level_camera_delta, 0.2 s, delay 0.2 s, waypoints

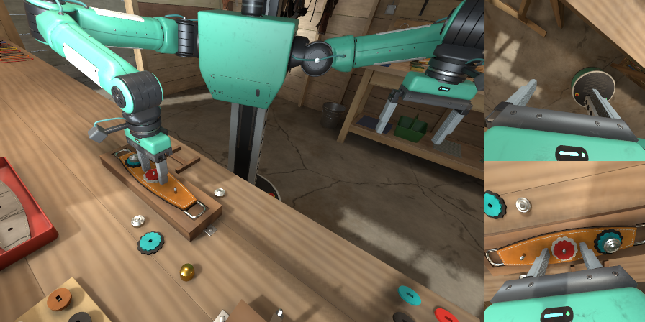R -191 377 427, 0 100 1, -79 -1 62, 63. L 397 214 434, 0 100 0, -96 0 27, 110. Base. Camera 430, 5 60 80, 100 -8 0

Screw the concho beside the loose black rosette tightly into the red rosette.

R499479498500500500477 L500500500500500500500 B500500500
